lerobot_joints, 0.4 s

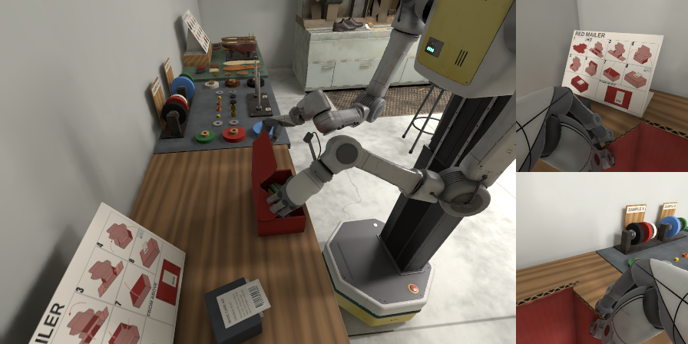R joints 10 1 -34 100 -33 -76 98, 616 -87 189, 44 31 -84, 64 -77 5, 0, tips 18 44 133, 23 60 136, 6 57 133, -12 54 130. L joints 7 5 -21 106 -22 -69 82, 626 185 189, 42 -34 -84, -69 -73 -4, 0, tips 17 -41 134, 29 -55 136, 7 -55 135, -11 -50 130. Torso joints 924. Base. Camera 719 653 715, -8 -75 -65, -99 13 -2
{"right_j1.pos": 10.2, "right_j2.pos": 1.4, "right_j3.pos": -33.7, "right_j4.pos": 100.2, "right_j5.pos": -32.9, "right_j6.pos": -76.2, "right_j7.pos": 97.7, "right_grip.pos": 0, "right_thumb_x.pos": 17.6, "right_thumb_y.pos": 44.3, "right_thumb_z.pos": 133.2, "right_index_x.pos": 22.8, "right_index_y.pos": 59.9, "right_index_z.pos": 136.3, "right_middle_x.pos": 5.9, "right_middle_y.pos": 56.8, "right_middle_z.pos": 133.2, "right_ring_x.pos": -11.8, "right_ring_y.pos": 53.7, "right_ring_z.pos": 129.9, "left_j1.pos": 6.8, "left_j2.pos": 4.9, "left_j3.pos": -20.6, "left_j4.pos": 105.7, "left_j5.pos": -22.1, "left_j6.pos": -69.0, "left_j7.pos": 82.1, "left_grip.pos": 0, "left_thumb_x.pos": 17.1, "left_thumb_y.pos": -41.5, "left_thumb_z.pos": 133.9, "left_index_x.pos": 28.9, "left_index_y.pos": -55.1, "left_index_z.pos": 135.9, "left_middle_x.pos": 6.7, "left_middle_y.pos": -54.7, "left_middle_z.pos": 135.1, "left_ring_x.pos": -11.4, "left_ring_y.pos": -50.0, "left_ring_z.pos": 130.5, "t1.pos": 924.2, "forward.pos": 0.0, "left.pos": 0.0, "turn_left.pos": 0.0}

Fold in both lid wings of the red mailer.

{"right_j1.pos": 11.8, "right_j2.pos": 5.1, "right_j3.pos": -40.7, "right_j4.pos": 100.2, "right_j5.pos": -32.2, "right_j6.pos": -78.5, "right_j7.pos": 105.0, "right_grip.pos": 0, "right_thumb_x.pos": 14.5, "right_thumb_y.pos": 55.8, "right_thumb_z.pos": 129.0, "right_index_x.pos": 22.7, "right_index_y.pos": 46.1, "right_index_z.pos": 131.5, "right_middle_x.pos": 5.9, "right_middle_y.pos": 57.3, "right_middle_z.pos": 133.9, "right_ring_x.pos": -11.5, "right_ring_y.pos": 54.2, "right_ring_z.pos": 129.8, "left_j1.pos": 6.8, "left_j2.pos": 9.0, "left_j3.pos": -29.1, "left_j4.pos": 106.2, "left_j5.pos": -24.8, "left_j6.pos": -70.7, "left_j7.pos": 91.9, "left_grip.pos": 0, "left_thumb_x.pos": 17.0, "left_thumb_y.pos": -56.2, "left_thumb_z.pos": 128.6, "left_index_x.pos": 22.1, "left_index_y.pos": -42.5, "left_index_z.pos": 130.8, "left_middle_x.pos": 6.1, "left_middle_y.pos": -51.5, "left_middle_z.pos": 133.5, "left_ring_x.pos": -10.4, "left_ring_y.pos": -49.1, "left_ring_z.pos": 130.2, "t1.pos": 924.7, "forward.pos": -0.1, "left.pos": 0.1, "turn_left.pos": 0.0}
